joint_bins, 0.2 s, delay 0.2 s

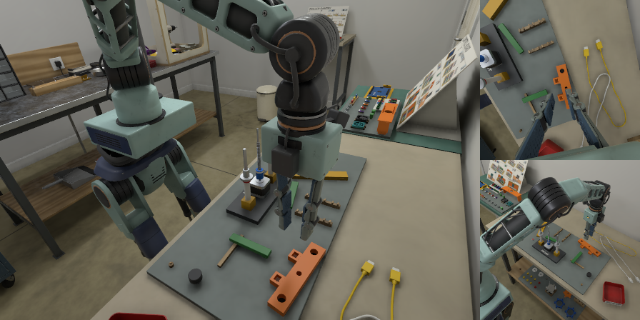R joints 38 48 37 76 -30 65 -81, 600 -162 134, 0 0 -100, 99 -12 0, 29. Torso joints 399. Base. Camera 714 -480 475, -48 70 -53, 85 53 -7

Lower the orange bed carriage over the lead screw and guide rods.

126 137 124 125 125 122 128 85 128 128 128 128
